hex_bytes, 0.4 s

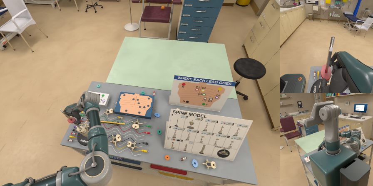R -412 717 326, -27 86 -42, -85 -1 53, 25, tips 18 19 107, 16 74 107, 6 45 65, -10 43 58, -21 41 52. Base. Camera 969, -4 82 58, 100 5 0

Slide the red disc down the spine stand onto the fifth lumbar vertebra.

5B57F9BF4800800800E578128277F980D7DD7F97FF8007EC8008008007FB8007F3800800800
